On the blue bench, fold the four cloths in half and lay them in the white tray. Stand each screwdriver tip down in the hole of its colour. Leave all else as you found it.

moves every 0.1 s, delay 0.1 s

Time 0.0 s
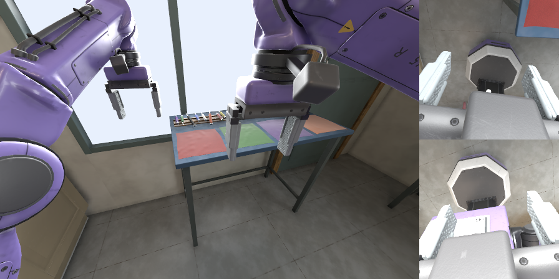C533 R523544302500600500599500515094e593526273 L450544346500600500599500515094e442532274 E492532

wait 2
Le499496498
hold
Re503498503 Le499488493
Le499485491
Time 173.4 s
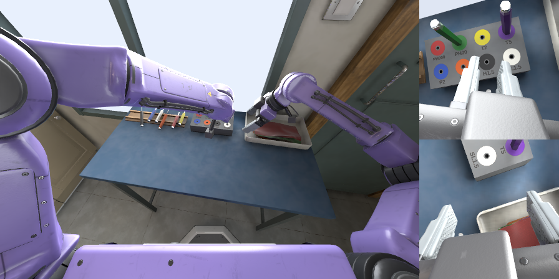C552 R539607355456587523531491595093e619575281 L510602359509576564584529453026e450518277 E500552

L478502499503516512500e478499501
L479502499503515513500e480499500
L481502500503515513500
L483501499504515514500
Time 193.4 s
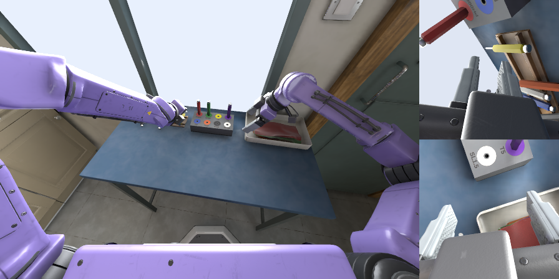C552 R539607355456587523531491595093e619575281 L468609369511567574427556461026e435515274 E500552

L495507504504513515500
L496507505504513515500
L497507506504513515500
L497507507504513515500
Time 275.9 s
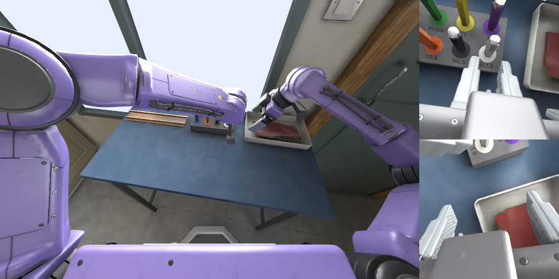C552 R546603353462590522529489595093e620573280 L519603354510579561599500484026e449524284 E500552

R543479486500498485500 L484481472491499502535e476490491
R544480487499498485500 L478483475489499502500
R546481487499498485500 L472485477488500502517
R548482486499498485500 L467486480488500502500
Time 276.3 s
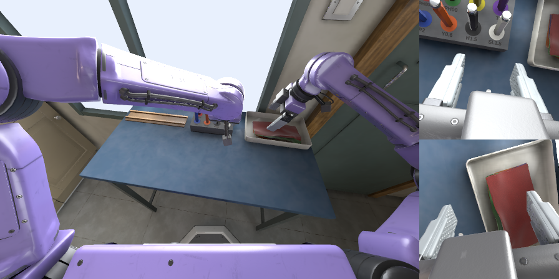C552 R561596348478595522524484596093e624569274 L513597344508585552599500485075e440520281 E500552

R550482485499498485500 L463487482488500502512
R550483486499498485500 L460490485489500502500e462502494
R547485487499498487500 L460492488490500502506e463504495
R538488490499498489500 L465495492491500502500e470505496
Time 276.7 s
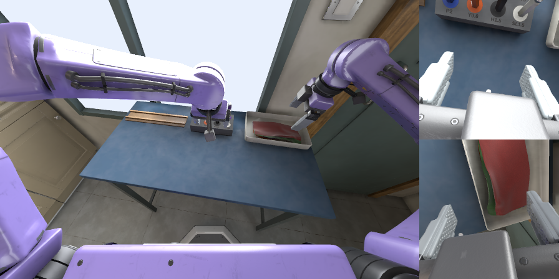C552 R579589343494598521519480596093e627566268 L500592338507591541599500484094e427519278 E500552

R529491492500499492500 L473497495493500502500e479504497
R517495495500499495500 L484499498
hold
R503500499 L498500500
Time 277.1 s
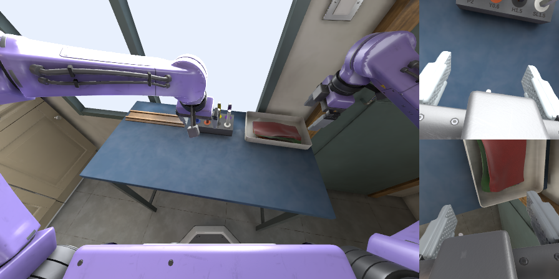C552 R588586340502598521515479597093e629565264 L492591336506594534599500484094e419520276 E500552

hold
R500500500
hold
hold
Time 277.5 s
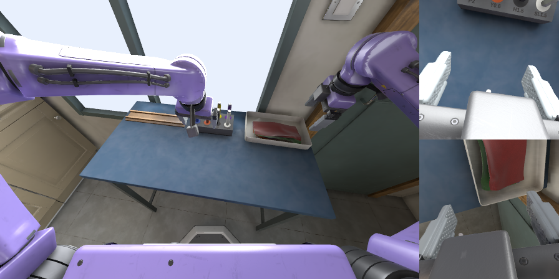C552 R589587340503598521515479597093e629565264 L492591336505594534599500484094e418520276 E500552

R499500500
hold
R499500500
hold
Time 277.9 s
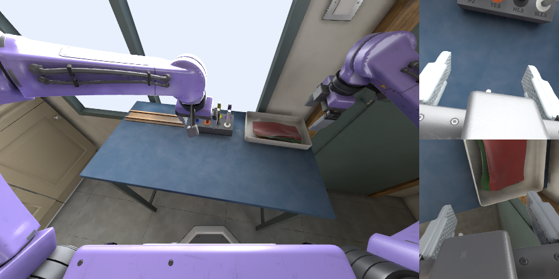C552 R588587340503598521515479597093e629565264 L492591336505594534599500484094e418520276 E500552

hold
hold
hold
hold
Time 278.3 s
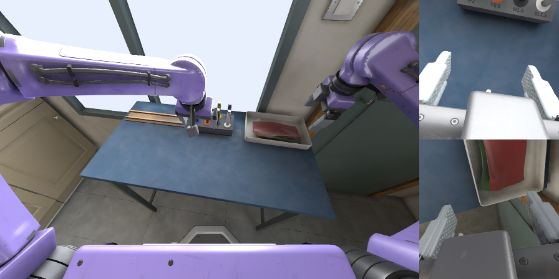C552 R588587340503598521515479597093e629565264 L492591336505594534599500484094e418520276 E500552

done
